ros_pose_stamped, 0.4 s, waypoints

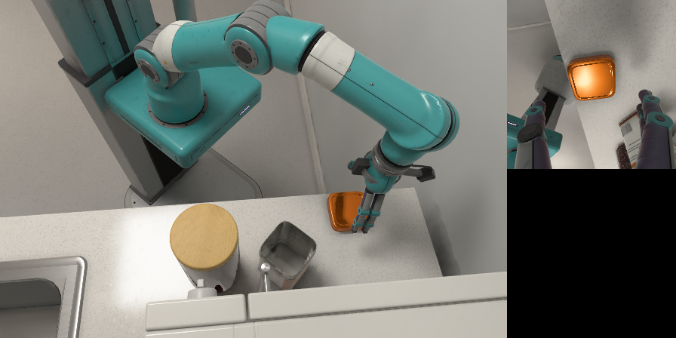R 537 15 75, -11 -10 -99, 64 -77 1, 106, tips 0 -64 122, 10 63 123, -10 63 123. Camera 580 -340 714, -31 37 -88, 76 65 1
pose: {position: {x: 0.5375, y: 0.0145, z: 0.0753}, orientation: {x: 0.938, y: 0.338, z: -0.067, w: 0.030}}
gripper: {position: 0.1059}
thumb: {thumb_x: 0.0000, thumb_y: -0.0642, thumb_z: 0.1224}
index: {index_x: 0.0097, index_y: 0.0626, index_z: 0.1234}
middle: {middle_x: -0.0097, middle_y: 0.0626, middle_z: 0.1234}

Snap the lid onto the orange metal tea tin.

pose: {position: {x: 0.5382, y: 0.0140, z: 0.0618}, orientation: {x: 0.933, y: 0.351, z: -0.068, w: 0.032}}
thumb: {thumb_x: 0.0000, thumb_y: -0.0592, thumb_z: 0.1224}
index: {index_x: 0.0097, index_y: 0.0586, index_z: 0.1234}
middle: {middle_x: -0.0097, middle_y: 0.0586, middle_z: 0.1234}
